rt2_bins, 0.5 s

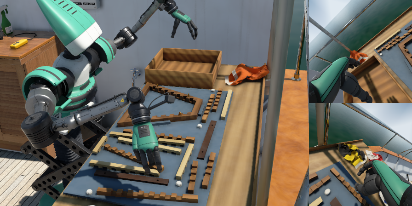R 611 -435 992, 15 0 -99, 41 -91 6, 7, tips 15 30 125, 21 68 126, 6 34 76, -12 69 121, -19 33 63. L 462 473 1101, 0 0 -100, -100 0 0, 96, tips 15 12 123, 21 -106 124, 4 -106 125, -12 -107 122, -28 -104 102. Base. Camera 918 -1235 1677, -31 82 -48, 95 32 -6

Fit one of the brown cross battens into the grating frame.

0 108 119 127 134 136 81 238 128 128 128 128 128 128 128 128 128 128 128 128 128 128 128 128 128 128 128 128 128 0 128 128 128 128 128 128 128 128 128 128 128 128 128 128 128 128 128 128
